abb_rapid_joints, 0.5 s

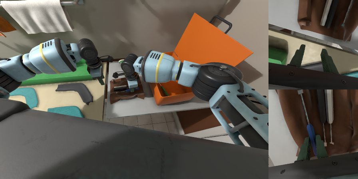R joints 106 -3 -99 70 83 -80 -38, 493 78 817, 0 -1 -100, 92 39 -1, 15. L joints 99 51 -80 105 79 -89 -17, 495 265 868, 1 0 -100, -94 -34 0, 41. Torso joints 416. Base. Head 9 57. Camera 178 11 1309, 53 9 -84, 16 -99 0
T_ROB_R: MoveAbsJ [105.7,-3.4,-98.5,70.0,83.2,-79.8,-37.9], vmax, fine, tool0;
T_ROB_R: g_MoveTo 14.9;
T_ROB_L: MoveAbsJ [99.1,51.2,-80.5,104.8,78.9,-88.9,-17.2], vmax, fine, tool0;
T_ROB_L: g_MoveTo 41.4;
Set_torso [415.5];
Set_base [0.0,0.0,0.0];
Set_head [9.3,57.2];

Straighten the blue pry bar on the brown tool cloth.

T_ROB_R: MoveAbsJ [104.6,-6.4,-97.8,61.4,83.4,-79.6,-40.6], vmax, fine, tool0;
T_ROB_R: g_MoveTo 8.4;
Set_head [9.2,57.2];
